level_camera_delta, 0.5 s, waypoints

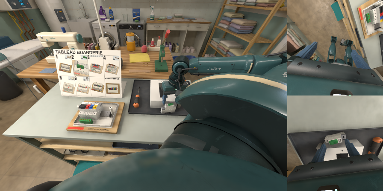R 144 402 368, -1 100 0, -99 -1 -12, 61. L -335 170 25, 0 100 0, 71 0 71, 110. Base. Head -45 44. Camera 497, 0 70 72, 100 0 0

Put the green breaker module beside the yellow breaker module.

R499532503500499500460 L501500501500500500500 B500500500
